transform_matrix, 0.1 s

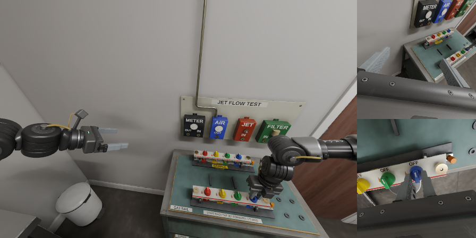R 349 -393 132, 0 0 -100, -27 -96 0, 22. L 535 181 387, 48 -73 -49, -83 -56 1, 110. Base. Camera 138 -12 720, 83 -11 -55, -14 -99 0
right matrix: 0.964 -0.266 0.000 0.349 -0.266 -0.964 0.003 -0.393 -0.001 -0.002 -1.000 0.132; gripper: 0.022
left matrix: 0.283 -0.828 0.484 0.535 -0.398 -0.561 -0.726 0.181 0.873 0.013 -0.488 0.387; gripper: 0.110
base: 0.000 0.000 0.000

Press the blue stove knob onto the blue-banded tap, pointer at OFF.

right matrix: 0.964 -0.265 0.000 0.350 -0.265 -0.964 0.001 -0.393 -0.001 -0.001 -1.000 0.137
